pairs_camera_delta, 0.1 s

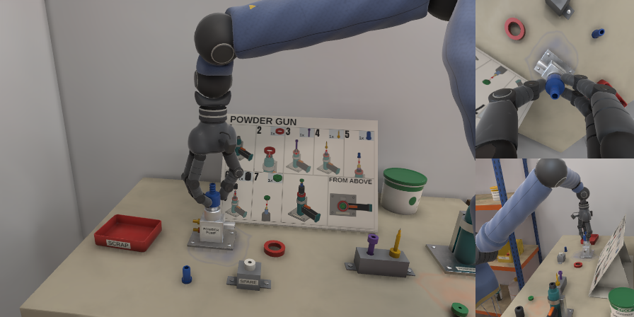R -58 84 764, -3 94 35, -88 14 -45, 24, tips 0 -26 176, 15 20 177, -15 21 177. Base. Camera 468, 3 -94 -35

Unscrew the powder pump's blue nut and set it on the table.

position x=-1 y=-3 z=-1 rotation rx=+1.0 ry=-23.0 rz=-8.4 grip=-15 thumb thumb_x=+0 thumb_y=+28 thumb_z=-12 index index_x=+0 index_y=-21 index_z=-8 middle middle_x=+0 middle_y=-21 middle_z=-8 | base forward=+0 left=+0 turn_left=+0.0
